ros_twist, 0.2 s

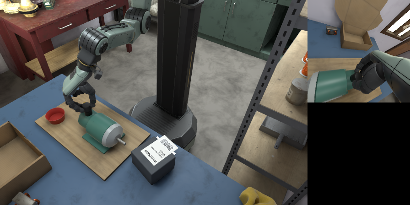R 677 166 153, -17 12 -98, 78 -59 -20, 24, tips 20 34 148, 31 77 150, 8 78 149, -14 48 76. Base. Camera 976 765 771, -54 -47 -70, -66 75 0

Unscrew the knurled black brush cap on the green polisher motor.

twist: {linear: {x: -0.003, y: 0.002, z: -0.002}, angular: {x: 0.02, y: 0.02, z: 1.40}}
gripper: {position: 0.009}
thumb: {thumb_x: 0.001, thumb_y: -0.019, thumb_z: 0.003}
index: {index_x: -0.002, index_y: 0.005, index_z: -0.002}
middle: {middle_x: 0.000, middle_y: 0.000, middle_z: 0.000}
ring: {ring_x: 0.000, ring_y: 0.000, ring_z: -0.013}
cmd_vel: {linear: {x: 0.000, y: 0.000}, angular: {z: 0.00}}
